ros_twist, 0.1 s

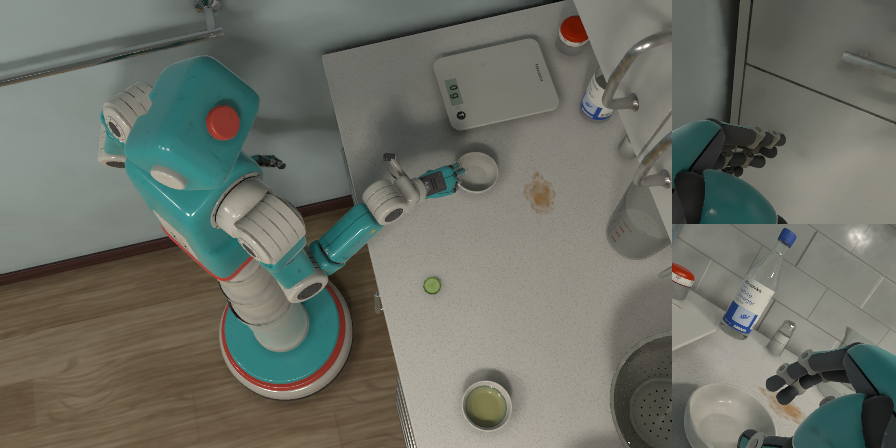R 360 -248 997, 61 5 -79, 65 -59 47, 24, tips 10 14 82, 15 48 83, 4 48 82, -6 26 44, -14 26 40. L 186 84 772, 16 -88 -45, -97 -21 7, 63, tips 10 8 81, 14 -69 82, 3 -70 83, -8 -70 80, -19 -69 68. Camera -119 -518 2201, 21 28 -94, 67 -74 -7

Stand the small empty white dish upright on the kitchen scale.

right_twist: {linear: {x: 0.000, y: 0.000, z: 0.000}, angular: {x: 0.00, y: 0.00, z: 0.00}}
right_gripper: {position: 0.024}
right_thumb: {thumb_x: 0.000, thumb_y: 0.000, thumb_z: 0.000}
right_index: {index_x: 0.000, index_y: 0.000, index_z: 0.000}
right_middle: {middle_x: 0.000, middle_y: 0.000, middle_z: 0.000}
right_ring: {ring_x: 0.000, ring_y: 0.000, ring_z: 0.000}
right_little: {little_x: 0.000, little_y: 0.000, little_z: 0.000}
left_twist: {linear: {x: 0.000, y: 0.000, z: 0.000}, angular: {x: 0.00, y: 0.00, z: 0.00}}
left_gripper: {position: 0.063}
left_thumb: {thumb_x: 0.000, thumb_y: 0.000, thumb_z: 0.000}
left_index: {index_x: 0.000, index_y: 0.000, index_z: 0.000}
left_middle: {middle_x: 0.000, middle_y: 0.000, middle_z: 0.000}
left_ring: {ring_x: 0.000, ring_y: 0.000, ring_z: 0.000}
left_little: {little_x: 0.000, little_y: 0.000, little_z: 0.000}
